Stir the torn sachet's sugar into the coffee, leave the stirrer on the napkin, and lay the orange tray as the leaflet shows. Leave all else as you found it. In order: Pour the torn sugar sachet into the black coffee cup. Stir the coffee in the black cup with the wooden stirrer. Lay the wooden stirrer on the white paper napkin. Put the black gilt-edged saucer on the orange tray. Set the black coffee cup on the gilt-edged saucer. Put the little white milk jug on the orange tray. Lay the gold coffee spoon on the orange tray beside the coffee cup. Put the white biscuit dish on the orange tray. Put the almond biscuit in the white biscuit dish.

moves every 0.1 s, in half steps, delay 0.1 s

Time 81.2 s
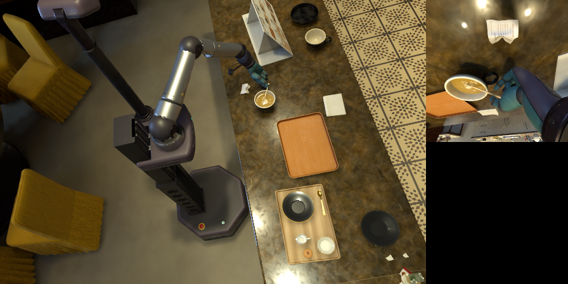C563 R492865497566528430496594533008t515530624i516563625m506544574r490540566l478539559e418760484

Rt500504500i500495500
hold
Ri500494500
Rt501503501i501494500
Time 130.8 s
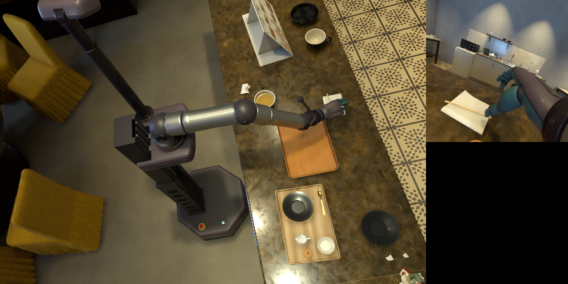C563 R573862454547577544581443512079t515496625i519598627m504582624r490540566l479539559e469776409

Rm502510499
Rt500499500
R493492492499502498500t500515501i500489501m500488500
R481478479499508498500t500517501i500488501m500488500
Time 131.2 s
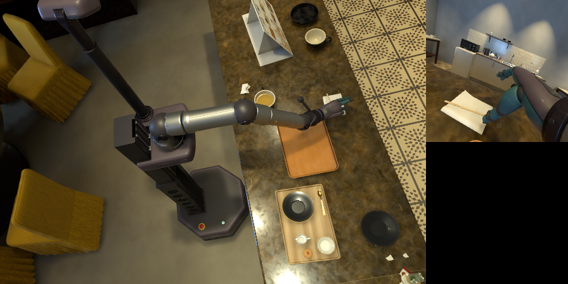C563 R573862454547577544581443512096t515488623i524605624m507606625r490540566l479539559e469776409

R464464456500516496500t500513501i500488500m500488500
R441456428499526492500i500490499m500488500
R421458404498534490500t500502498i500489500m500488500
R406462388496542489500t500501498i500488500m500488500
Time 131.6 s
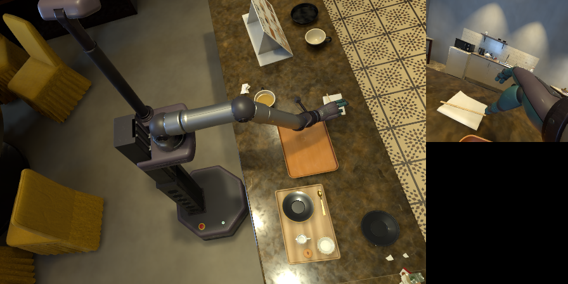C563 R567857446554575538580440503067t515505626i523587625m506587625r490540566l479539559e466763408

R399468380496544491500t500508499i500488500m500488500
R396476377496546491500t500511500i500488500m500488500
R396482377496546491500t500512500i500488500m500488500
R396486377495546491500t500511500i500490500m500493500
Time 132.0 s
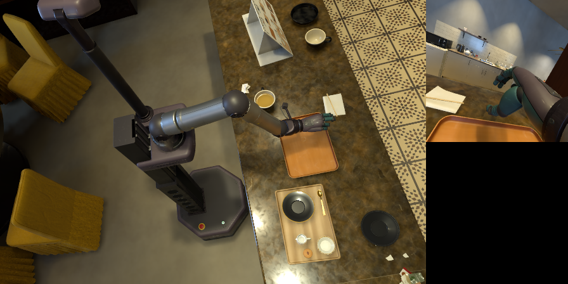C563 R553852428565572524576436487047t515511624i523574625m506573625r490540566l479539559e463754406

R396490377493546494500t500511500i500495500m500495500
R394494378492544495500t500511500i500497500m500496500
R395498379492542497500t500502499i500497499m500497499
R395500379489538498500t501511497i499492498m500492497r500500498l500501499
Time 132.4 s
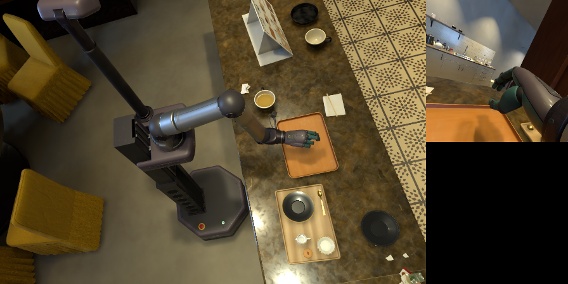C563 R536850406572570503567432469024t515525625i523564626m506565625r490540566l479539559e460748403

R398502378487536500500t500502500i500499500m500499500r499500500l500500501
R398504378485534501500t500510498i500497499m500497499r500500499l500500499
R400508375484532504500t499498501i501504501m500504501r500500501l500500501
R400512377481530507500t500501500i500501500m499500500
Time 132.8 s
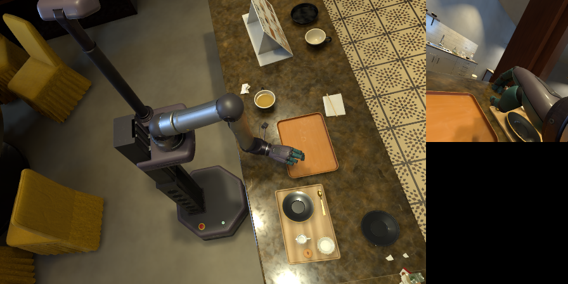C563 R516850381570569480558429460011t516534623i523559624m506560624r490540565l478539559e459748396

R404516382482528509500t500497501i500503501m500503501r500500501
R412520392483524511500t500498501
R428526410486520509500
R447534432488514509500
